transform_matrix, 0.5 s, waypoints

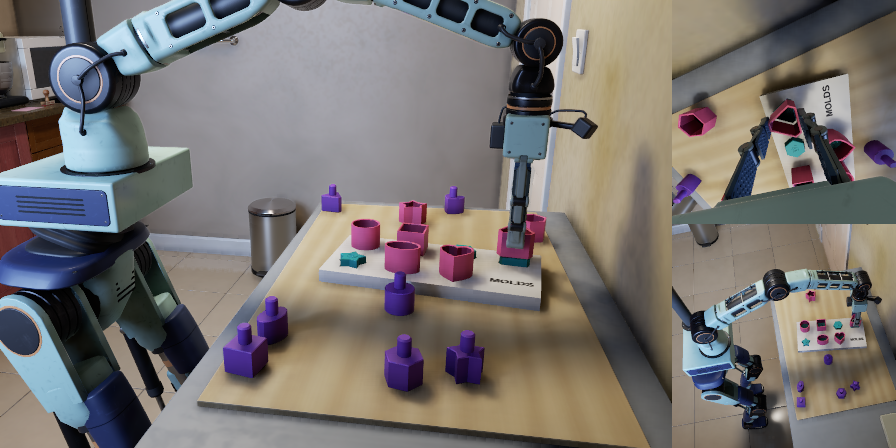R 699 45 944, 0 1 -100, -11 -99 -1, 46. Base. Camera 592 -857 1251, -19 93 -33, 98 20 -1
matrix: 0.994 -0.112 0.000 0.699 -0.112 -0.994 0.007 0.045 0.000 -0.007 -1.000 0.944; gripper: 0.046
base: 0.000 0.000 0.000

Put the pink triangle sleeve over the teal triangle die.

matrix: 0.994 -0.112 0.001 0.700 -0.112 -0.994 0.006 0.045 0.001 -0.006 -1.000 0.931; gripper: 0.037
